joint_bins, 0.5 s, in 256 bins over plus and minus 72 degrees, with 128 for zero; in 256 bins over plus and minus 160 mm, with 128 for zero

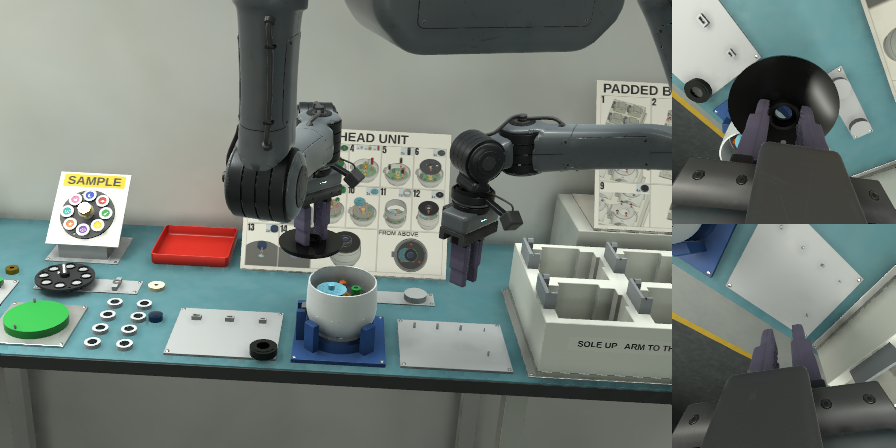R joints -22 26 -38 118 -47 -82 63, 145 -107 157, 0 0 -100, 48 -88 0, 19. L joints -7 4 -30 99 18 -91 38, 349 98 160, 1 0 -100, 43 -90 0, 32. Torso joints 690. Base. Camera -968 487 780, 87 -29 -40, -30 -95 4

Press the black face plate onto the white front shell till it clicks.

128 128 128 128 128 128 128 51 116 143 107 144 135 130 143 59 128 128 128 128
